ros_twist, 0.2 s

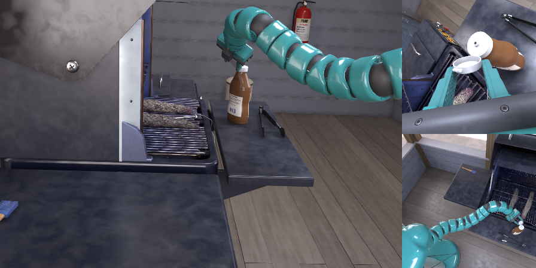R 561 -775 212, -8 -75 -66, -73 49 -47, 39. Camera 775 859 543, -7 -94 -33, -100 5 6

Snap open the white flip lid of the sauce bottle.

twist: {linear: {x: 0.001, y: 0.005, z: -0.020}, angular: {x: -0.41, y: 0.63, z: -0.03}}
gripper: {position: 0.029}
